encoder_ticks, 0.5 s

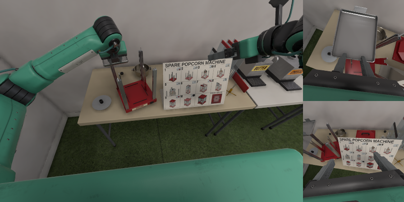R joints 45 69 -12 138 -107 87 38, 493 -316 439, 72 21 -66, 28 -96 0, 110. L joints 78 27 -68 102 -131 102 74, 673 114 322, 52 13 -85, 21 -98 -2, 39. Torso joints 637. Base. Head -6 53. Camera 129 -9 679, 60 -7 -80, -11 -99 0
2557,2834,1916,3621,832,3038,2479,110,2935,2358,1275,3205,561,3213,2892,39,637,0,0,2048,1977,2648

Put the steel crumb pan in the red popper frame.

2556,2833,1915,3623,830,3038,2480,110,3067,2241,1091,3195,663,3211,3159,30,638,0,0,2048,1977,2648
